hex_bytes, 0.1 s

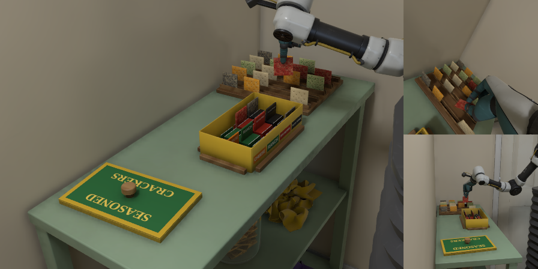R 190 450 1153, -9 99 11, 29 -8 95, 0, tips 15 39 124, 16 54 125, 7 44 65, -10 41 57, -21 41 52. Base. Camera 589, -3 50 86, 100 5 0

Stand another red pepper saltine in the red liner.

80D7737FD81F7F171EFFF800800800800800800800800800800800800800800800800800800
